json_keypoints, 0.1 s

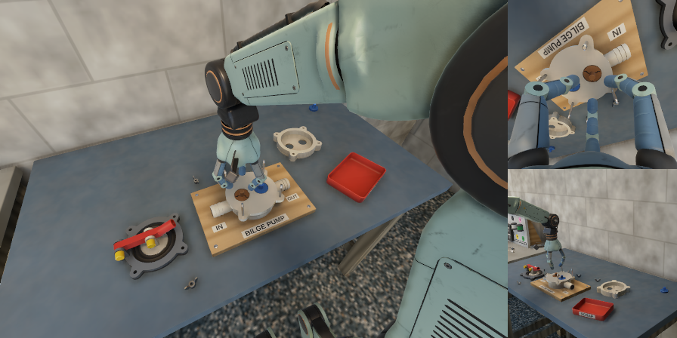R 393 61 125, 1 0 -100, 85 52 1, 42, tips 0 -31 146, 25 14 146, -24 14 146. Base. Camera 54 177 546, 62 -28 -73, -41 -91 0
{"arm": {"points": [391.7, 61.5, 245.0, 366.4, 44.8, 124.8, 419.5, 77.2, 125.3], "thumb": [0.0, -30.6, 146.2], "index": [24.6, 14.4, 146.1], "middle": [-24.3, 14.4, 146.2]}, "base": [0.0, 0.0, 0.000]}

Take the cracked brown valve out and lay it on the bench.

{"arm": {"points": [392.1, 61.0, 245.0, 365.1, 43.6, 124.8, 421.3, 77.8, 125.3], "thumb": [0.0, -30.7, 146.4], "index": [27.1, 15.6, 146.7], "middle": [-26.5, 15.6, 146.8]}, "base": [0.1, 0.1, 0.000]}
